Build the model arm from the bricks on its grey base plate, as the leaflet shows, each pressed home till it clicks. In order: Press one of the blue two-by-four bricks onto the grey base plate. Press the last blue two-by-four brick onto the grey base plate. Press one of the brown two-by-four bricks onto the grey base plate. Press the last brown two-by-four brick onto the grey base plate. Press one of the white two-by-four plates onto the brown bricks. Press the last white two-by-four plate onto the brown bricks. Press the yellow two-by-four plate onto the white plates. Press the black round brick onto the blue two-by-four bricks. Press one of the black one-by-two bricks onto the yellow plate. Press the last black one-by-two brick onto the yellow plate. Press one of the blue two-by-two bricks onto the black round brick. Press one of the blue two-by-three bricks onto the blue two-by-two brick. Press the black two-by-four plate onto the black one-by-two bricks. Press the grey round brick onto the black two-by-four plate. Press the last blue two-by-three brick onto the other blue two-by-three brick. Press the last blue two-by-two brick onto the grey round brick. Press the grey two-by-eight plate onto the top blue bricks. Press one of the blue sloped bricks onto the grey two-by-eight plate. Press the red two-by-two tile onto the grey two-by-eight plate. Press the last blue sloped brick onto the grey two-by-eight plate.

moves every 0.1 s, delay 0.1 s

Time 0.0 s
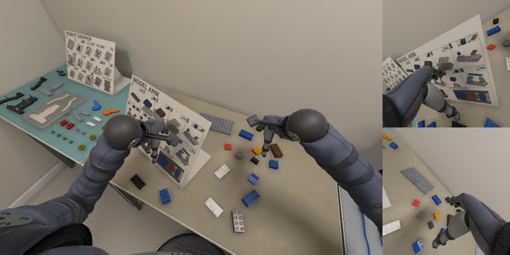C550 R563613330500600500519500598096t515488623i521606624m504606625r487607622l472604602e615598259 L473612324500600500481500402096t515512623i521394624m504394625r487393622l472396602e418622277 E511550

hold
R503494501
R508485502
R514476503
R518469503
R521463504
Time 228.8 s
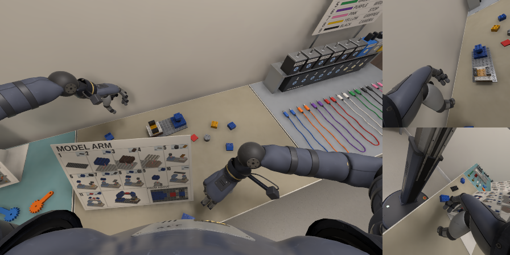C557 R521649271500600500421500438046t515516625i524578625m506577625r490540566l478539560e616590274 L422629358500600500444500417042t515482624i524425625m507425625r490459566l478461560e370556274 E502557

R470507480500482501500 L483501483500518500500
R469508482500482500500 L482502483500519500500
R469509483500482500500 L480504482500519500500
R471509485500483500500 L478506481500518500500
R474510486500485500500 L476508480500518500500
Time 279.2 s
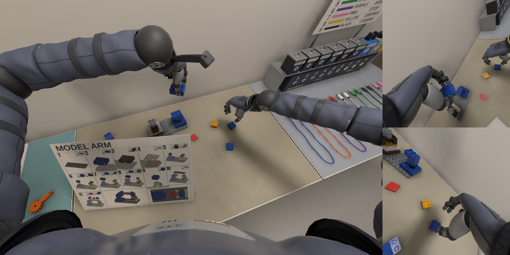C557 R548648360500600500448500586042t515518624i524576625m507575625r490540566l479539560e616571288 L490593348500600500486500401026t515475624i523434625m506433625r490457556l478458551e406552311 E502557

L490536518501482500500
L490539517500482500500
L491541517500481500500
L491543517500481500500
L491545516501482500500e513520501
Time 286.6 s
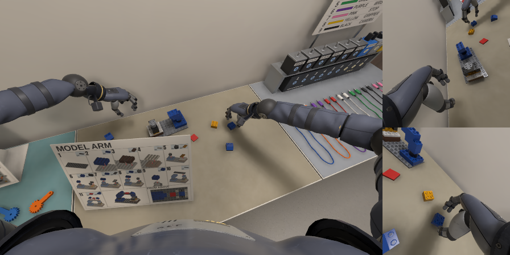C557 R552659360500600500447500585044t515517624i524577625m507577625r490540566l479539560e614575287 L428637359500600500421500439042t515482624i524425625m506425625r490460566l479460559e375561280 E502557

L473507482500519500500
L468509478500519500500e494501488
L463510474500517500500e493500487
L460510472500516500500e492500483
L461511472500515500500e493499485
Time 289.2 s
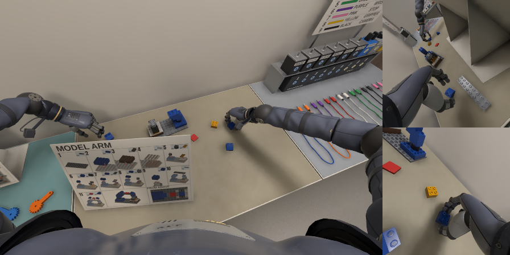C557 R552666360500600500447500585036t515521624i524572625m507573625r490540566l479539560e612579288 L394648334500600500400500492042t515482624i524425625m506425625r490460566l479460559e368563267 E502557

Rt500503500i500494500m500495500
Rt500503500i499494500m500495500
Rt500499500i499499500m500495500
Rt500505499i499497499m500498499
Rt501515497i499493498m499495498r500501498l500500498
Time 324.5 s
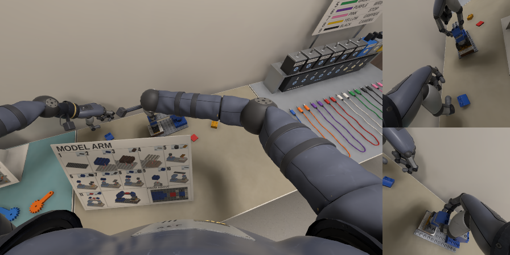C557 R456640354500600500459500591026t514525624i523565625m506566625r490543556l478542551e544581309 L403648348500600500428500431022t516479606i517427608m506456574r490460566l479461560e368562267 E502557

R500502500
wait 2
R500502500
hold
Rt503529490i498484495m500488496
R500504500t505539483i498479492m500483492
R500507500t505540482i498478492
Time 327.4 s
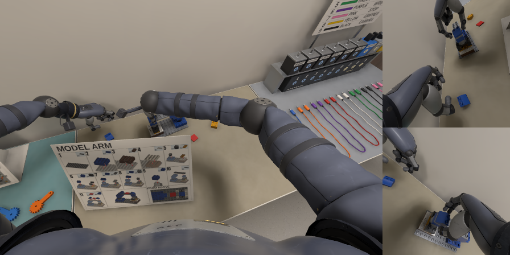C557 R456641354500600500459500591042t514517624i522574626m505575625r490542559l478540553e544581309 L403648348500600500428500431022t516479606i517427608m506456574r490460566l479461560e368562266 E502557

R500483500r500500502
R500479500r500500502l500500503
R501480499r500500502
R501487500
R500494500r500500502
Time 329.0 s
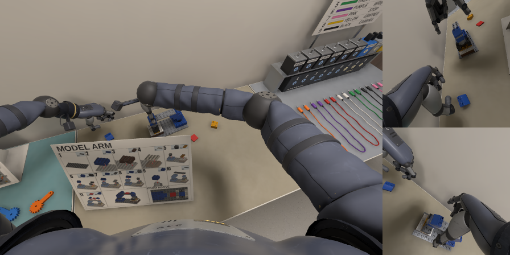C557 R456632354500600500459500591070t515488623i516605624m506543579r490540566l478539559e545577311 L403648348500600500428500431022t516479606i517427608m506456574r490460566l479461560e368562267 E502557

hold
R502500500500498500500t501508502i500486502m500501497
R506501499500494500500t500511501i500482498e510497503
R510501499500490500500t500513501i500485496
R514501499500487500500t500510498i500488486
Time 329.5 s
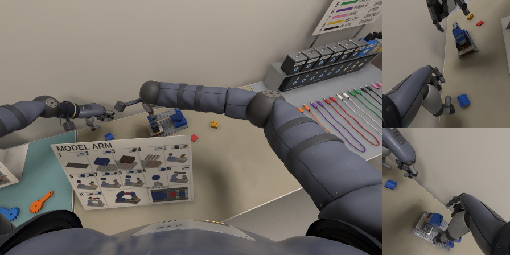C557 R458632353500600500454500589054t515497625i515589624m506544574r490540566l478539559e547576312 L403648348500600500428500431022t516479606i517427608m506456574r490460566l479461560e368562267 E502557

R516502498500484500500t500510492i501489485
R517503498500482501500t500512485i501490489
R517503498500482501500t501511484i501497495
R518504498499482500500t501510489i500498499
R517504498499482499500t499502501i500495499
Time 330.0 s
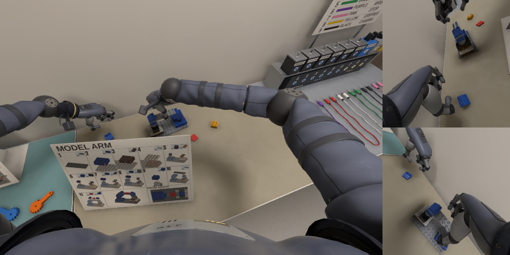C557 R466633353499600501428499570029t516515609i516576608m506544574r490540566l478539559e560576312 L403648348500600500428500431022t516479606i517427608m506456574r490460566l479461560e368562266 E502557

R516504498500482500500t500508502i502488497m500500497r500501498l501501498e518494500
R515505497500482500500t500503498i500498499m500500499r500501500l501500500e515495500
R515506496500482500500t501511494i501495498m500500498r500500498l500500499e514498499
R515508495500482500500t500495498i499507502m500500502r500500501l500500501
R515508495500482500500t500497499i499503501
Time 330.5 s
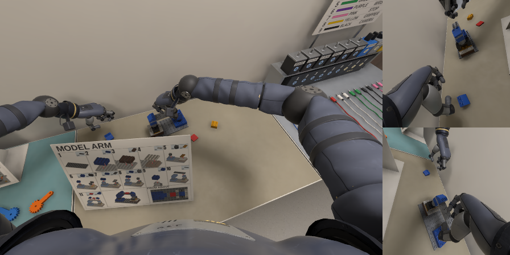C557 R475636351500600500409500542015t516525606i517568606m506544573r490540565l479539559e569574312 L403648348500600500428500431022t516479606i517427608m506456574r490460566l479461560e368562266 E502557

R513509495499481500500t500495501i499506502
R512509494499481500500
R512511493500482500500
R511512493500482500500
R511512493500481500500
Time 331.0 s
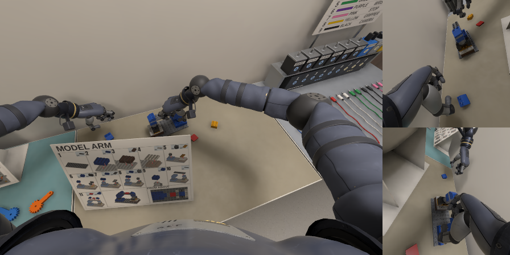C557 R482642347500600500400500508024t516520607i516574608m506544574r490541566l479539559e573577310 L403648348500600500428500431022t516479606i517427608m506456574r490460566l479461560e368562266 E502557

R511513492500481500500
R513513493500482500500
R514514494500482500500e497505498
R515514495500482500500
R515515495500482500500
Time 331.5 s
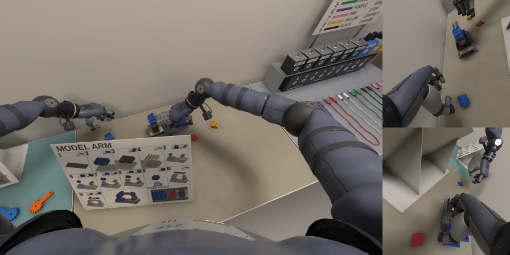C557 R489649344499600500404499473024t516520607i516574608m506544574r490541566l479539559e573583308 L403648348500600500428500431022t516479606i517427608m506456574r490460566l479461560e368562266 E502557

R517516497500482499500
R520516499500481499500
R520516499500482500500
R520516500500485500500
R517516501500488500500
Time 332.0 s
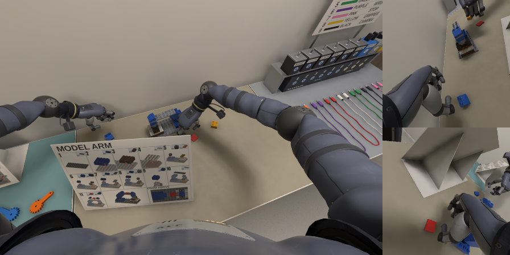C557 R499658343500600500418499443024t516520607i516574608m506544574r490541566l479539559e569586307 L403648348500600500428500431022t516479606i517427608m506456574r490460566l479461560e368562266 E502557

R513516501500490500500
R508512500500494499500
R503506500
hold
hold
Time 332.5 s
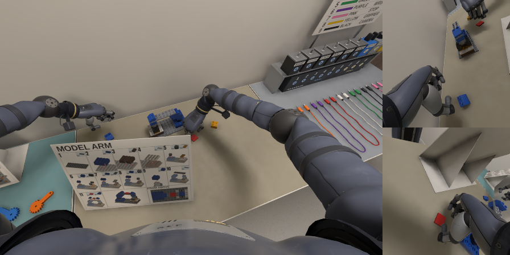C557 R504664343500600500426500433024t516520607i516574608m506544574r490541566l479539559e566588306 L403648348500600500428500431022t516479606i517427608m506456574r490460566l479461560e368562266 E502557

hold
R500506500
R500513500
R500517500
R499517500501499500500
R500514500
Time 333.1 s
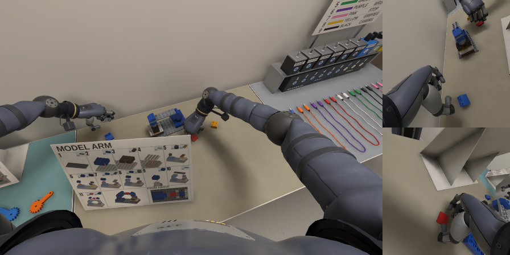C557 R504669343500600499426500433024t516520607i516574608m506544574r490541566l479539559e563590305 L403648348500600500428500431022t516479606i517427608m506456574r490460566l479461560e368562267 E502557

R500509500
R500505500
hold
hold
Rt501505500i501496500
Ri501495500
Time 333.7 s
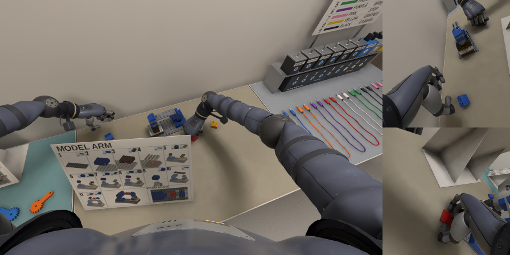C557 R503673343500600500426500433024t516520607i516574608m506544574r490541566l479539559e559592305 L403648348500600500428500431022t516479606i517427608m506456574r490460566l479461560e368562267 E502557

Ri500495500
Rt500503499i500495500
Ri500495500
Rt499499499i500499499
R501500500t500503499i501495498m500500498r500500498l500500499
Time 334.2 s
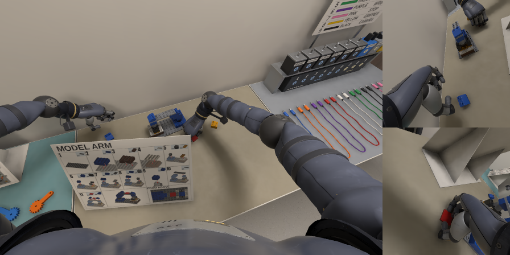C557 R503673343500600500426500433016t517525606i517568608m506544574r490541566l479539559e559592305 L403648348500600500428500431022t516479606i517427608m506456574r490460566l479461560e368562267 E502557

Rt501508497i502492496m500500497r500500497l500500497
Rt501510497i502490496m500500497l501500497
Rt501512496i502488495m500500497r500500497
Rm500500497r500500497l501501498
Rm500500497l500500498
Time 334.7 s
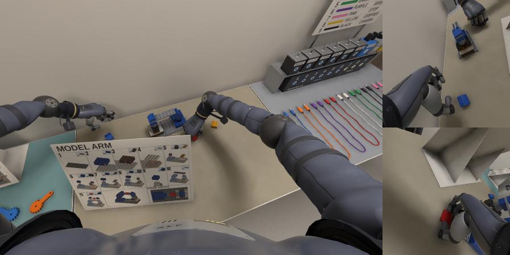C557 R504673343500600500426500433015t517525606i518567607m506544571r490540563l479539556e560592305 L403648348500600500428500431022t516479606i517427608m506456574r490460566l479461560e368562267 E502557

Rm500500497r500500497l500500498
R500499500m500500497l500500498
R500489500m500500497r500500497l500501498e509493504
R499477500500501500500
R492469502500505500500m500500497r499501498l500501498
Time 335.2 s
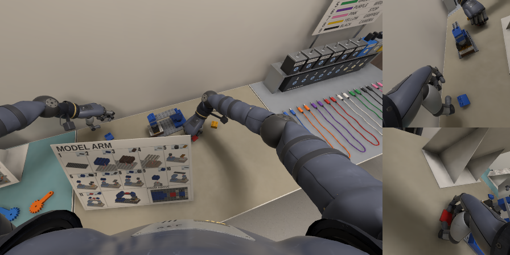C557 R504671343500600500426500432015t517525607i518567607m506544566r491540559l479540553e561591305 L403648348500600500428500431022t516479606i517427608m506456574r490460566l479461560e368562266 E502557

R484465504500509501500
R475466506500513501500
R468471507499516500500t501512495m500501499r500501499l500501499
R466475507499518500500e492488507
R469479508500518500500
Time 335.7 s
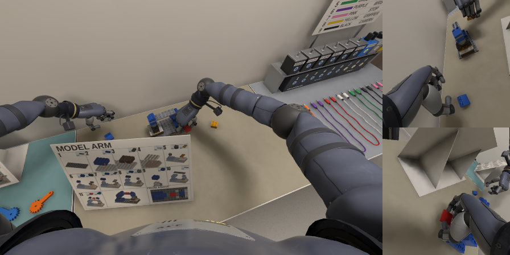C557 R493654346500600500415500448015t517525607i518567607m506544563r490541557l478541551e565585308 L403648348500600500428500431022t516479606i517427608m506456574r490460566l479461560e368562267 E502557

R474481508500518501500i502488495r500502499
R477483507500518501500
R481486507501518500500
R483488507501518500500
R485490507500518501500
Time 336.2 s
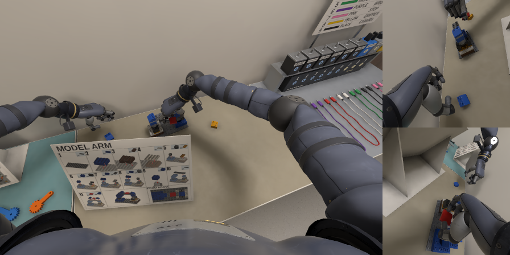C557 R479644350500600500402500480015t518525607i518567608m506545563r490543556l478542551e562580311 L403648348500600500428500431022t516479606i517427608m506456574r490460566l479461560e368562266 E502557

R486492507500518501500e499490504
R489493507500518500500
R491494507500518500500
R492496507500518500500
R492496507500518500500
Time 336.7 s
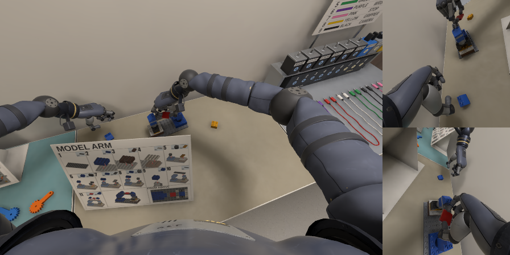C557 R472640354500600500401500514015t518525607i518567608m506545563r490543556l478542551e562575313 L403648348500600500428500431022t516479606i517427608m506456574r490460566l479461560e368562266 E502557

R493496506500518500500
R494497505501518500500
R495497505501518500500
R495498504500518500500
R496498504500518500500e494494502
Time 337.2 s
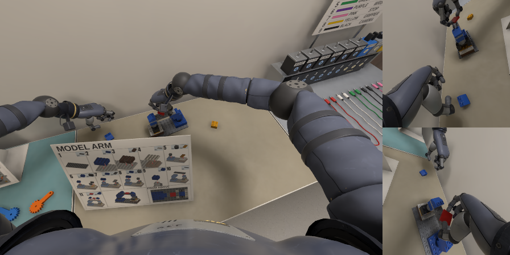C557 R468638357500600500411500547015t518525607i518567608m506545563r490543556l478542551e560571314 L403648348500600500428500431022t516479606i517427608m506456574r490460566l479461560e368562266 E502557

R496498502500518500500e492495502
R497498501500519500500
R498499500500519500500
R499500499500518500500
R499501499500517500500
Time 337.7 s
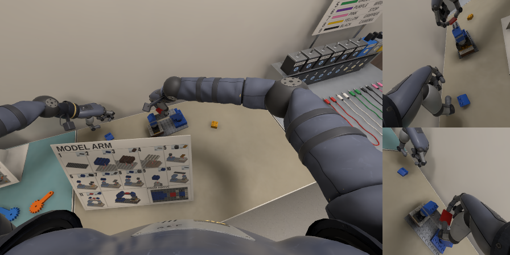C557 R466637358500600500433500574015t518525607i518567608m506545563r490543556l478542551e557570314 L403648348500600500428500431022t516479606i517427608m506456574r490460566l479461560e368562266 E502557

R500502499500516500500
R500504499500514500500
R500511499500509500500e493505498
R500516499500505500500
R500511499
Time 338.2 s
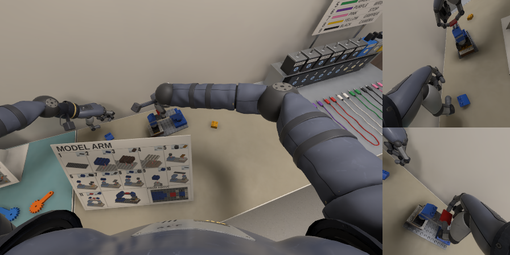C557 R466640358500600500455500589015t518525607i518567608m506545563r490543556l478542551e553573313 L403648348500600500428500431022t516479606i517427608m506456574r490460566l479461560e368562267 E502557

hold
hold
hold
hold
R501502500500499500500
R501505500
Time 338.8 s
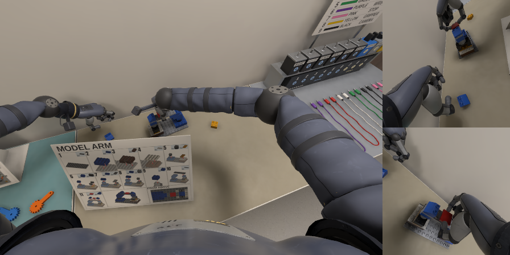C557 R466643358500600500456500590015t518525607i518567608m506545563r490543556l478542551e552574313 L403648348500600500428500431022t516479606i517427608m506456574r490460566l479461560e368562267 E502557

R501505501500499500500
R501503501
R501502501t502512496
hold
R500501501
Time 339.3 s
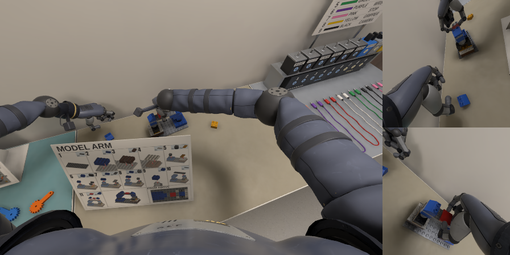C557 R466645358500600500455500589015t518525607i518567608m506545563r490543556l478542551e552575312 L403648348500600500428500431022t516479606i517427608m506456574r490460566l479461560e368562267 E502557

R500502500
hold
R500502500
hold
hold
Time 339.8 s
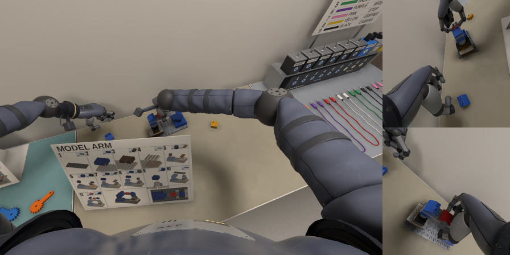C557 R466645359500600500455500589015t518525607i518567608m506545563r490543556l478542551e552576312 L403648348500600500428500431022t516479606i517427608m506456574r490460566l479461560e368562267 E502557

R500499500t501515494i502486494
R500497500t502522489i503480489r500500501l500500501
R500499500t502523488i504479488
R500503500t502525488i502477487
R501506500r500500499l501500500
R501508500
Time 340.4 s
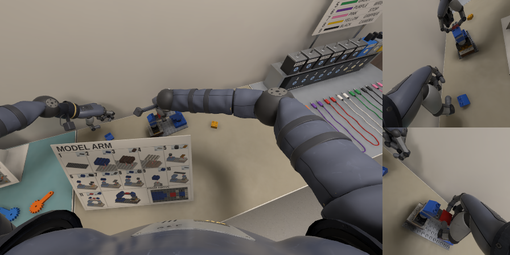C557 R466645358500600500455500589015t518525607i517567608m506545563r490543557l478542551e552576312 L403648348500600500428500431022t516479606i517427608m506456574r490460566l479461560e368562267 E502557

R501511500
R502513500
R502514500e500513495
R502515501t502524489e500516494
hold
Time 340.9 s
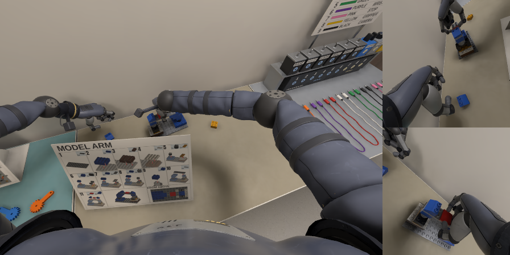C557 R466646359499600501455499589015t518525606i518567608m506545563r490543556l478542551e551578312 L403648349500600500428500431022t516479606i517427608m506456574r490460566l479461560e368562268 E502557

hold
hold
R502510501
R502506500
R501503500
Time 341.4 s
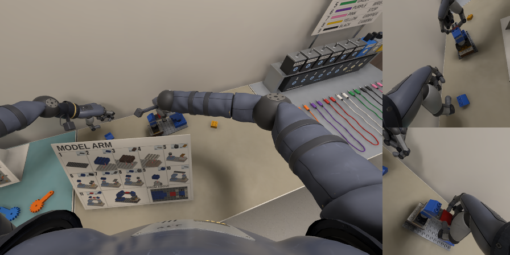C557 R466646359500600501455499589015t518525606i518567608m506545563r490543556l478542551e552579312 L403648349500600500428500431022t516479606i517427608m506456574r490460566l479461560e368562267 E502557

R501501500t501519493i503482491
R501500500t500507498i501493498
Rt500499500i500501500
R501500500t500497500i500502500
Rt500496501i500504500
Rt500495500i500504500
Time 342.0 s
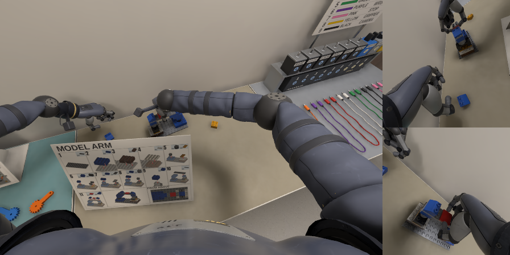C557 R466645358500600500455500589018t518523607i518568608m506545563r490543556l478542551e552579311 L403648348500600500428500431022t516479606i517427608m506456574r490460566l479461560e368562267 E502557

Rt499498499i499505499m500500501r500499501l500500501
Ri499503499m500499505r500498504l500498503
Rm500498507r500499503l501497504 Lt501501504i500497505m500500504
Rm500499507r500498506l500499504 Lt501508513i501488514m499497520
Rm500500506r500499504l500500502 Lt501520517i501476516m499476541
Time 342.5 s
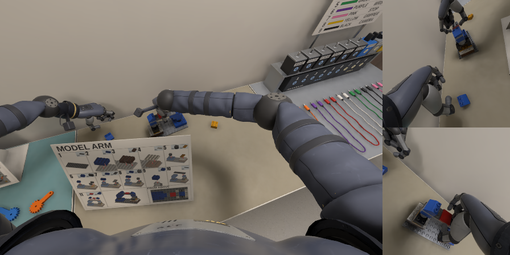C557 R466646358500600500455500589022t517520606i517573607m506543568r490542559l479540554e552579311 L403648348500600500428500431024t517480609i516425611m506457577r490460566l479461560e368562267 E502557

Rm500501504r500500504l500500502 Lt499527513i503473510m500453544
Rr500500502l500500502 Lt499523504i505484503m501449529
Rm500500502r500500502 Lt498513500i505493500m501465510
Rm500500501r500500502l500500502 Lt499506499i504498500m501478501
Rr500500502
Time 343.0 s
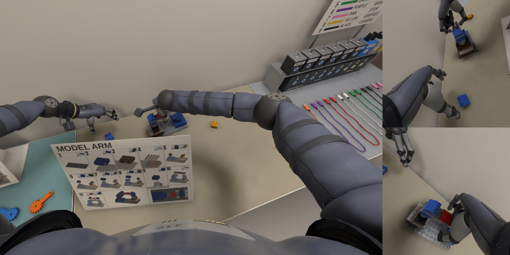C557 R466646358500600500455500589023t517520606i517573607m506544574r490541564l478540558e552579311 L403648348500600500428500431096t516511623i522397625m506402626r490460566l479461560e368562267 E502557

Lt500497501i501502501m500501500
R500492500 L498505500500501500500t500489501i501511501m500511500
R500481500l501499501 L496513500t500485501i500512500m500511500
R507473502500499500500 L494518497500502500500t500488500i500510499m500511499
R515470503500498500500 L492520492500503500500t499490500i500509500m500512500
